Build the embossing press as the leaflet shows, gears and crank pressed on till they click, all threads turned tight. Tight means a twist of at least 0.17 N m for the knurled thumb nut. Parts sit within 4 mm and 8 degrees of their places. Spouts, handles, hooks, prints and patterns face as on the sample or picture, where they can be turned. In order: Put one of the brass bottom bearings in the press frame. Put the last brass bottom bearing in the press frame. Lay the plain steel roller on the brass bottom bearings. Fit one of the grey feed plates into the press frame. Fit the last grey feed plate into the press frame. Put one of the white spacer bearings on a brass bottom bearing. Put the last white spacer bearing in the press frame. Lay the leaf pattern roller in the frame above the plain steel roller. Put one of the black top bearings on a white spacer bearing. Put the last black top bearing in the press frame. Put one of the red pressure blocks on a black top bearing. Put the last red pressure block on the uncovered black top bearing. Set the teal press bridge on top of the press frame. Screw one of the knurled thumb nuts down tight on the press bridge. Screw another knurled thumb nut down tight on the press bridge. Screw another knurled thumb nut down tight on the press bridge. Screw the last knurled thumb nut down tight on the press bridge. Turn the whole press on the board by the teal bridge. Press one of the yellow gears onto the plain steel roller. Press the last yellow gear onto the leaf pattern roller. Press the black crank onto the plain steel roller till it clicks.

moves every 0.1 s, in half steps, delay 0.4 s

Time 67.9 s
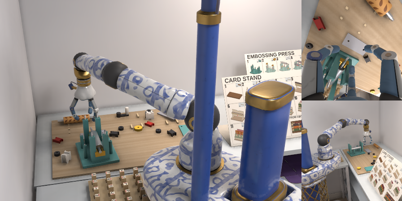C525 R431705649499600500594501535071t500458646i538522647m462522646e474630580

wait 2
R500514500
R500532500
R500550500
R500560500
R500564500
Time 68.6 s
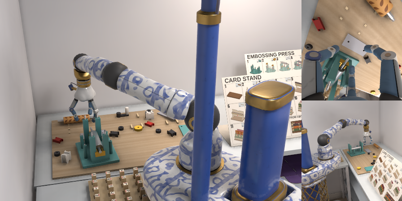C525 R431705649499600500594501535071t500456647i538522647m462522646e474630580

R500562500
R503550501
R501536502
R500520500
R500508500
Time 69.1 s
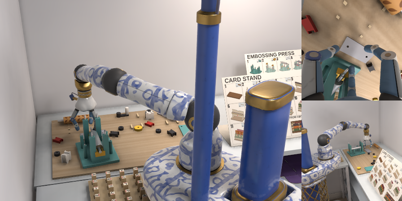C525 R431719649499600500594501535071t500456647i538522647m462522646e473637582

hold
Ri501500500
hold
Rm500500501
Rt500499500
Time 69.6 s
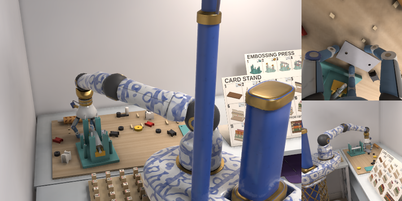C525 R431727649499600501594501535071t500456647i537522646m462522646e473642582

Ri502500501
hold
Ri501501501m499500501
hold
R501504497e494506492
R504504495e493500490
Ri501501500m498500500
hold
Rm496500500
R501504497
